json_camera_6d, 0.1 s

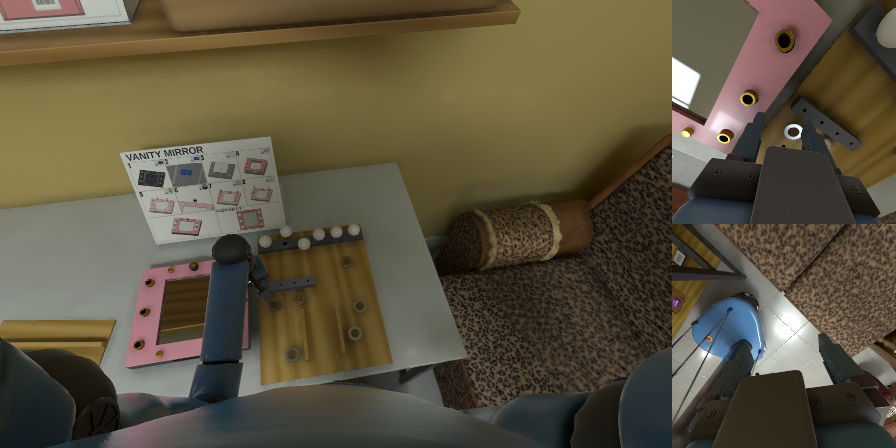R 511 493 595, 0 54 84, 90 37 -24, 94. L -223 180 847, 0 54 84, 82 -48 31, 54. Base. Camera 884, 0 -54 -84
{"right": {"position": [0.511, 0.493, 0.595], "rotation": [0.442, -0.752, 0.489, 0.897, 0.371, -0.240], "gripper": 0.094}, "left": {"position": [-0.223, 0.180, 0.847], "rotation": [-0.570, -0.691, 0.445, 0.822, -0.476, 0.313], "gripper": 0.054}, "base": [0.000, 0.000, 0.000]}

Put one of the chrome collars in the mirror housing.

{"right": {"position": [0.511, 0.494, 0.595], "rotation": [0.442, -0.752, 0.489, 0.897, 0.372, -0.239], "gripper": 0.094}, "left": {"position": [-0.183, 0.199, 0.846], "rotation": [-0.541, -0.705, 0.459, 0.841, -0.455, 0.291], "gripper": 0.054}, "base": [0.000, 0.000, 0.000]}
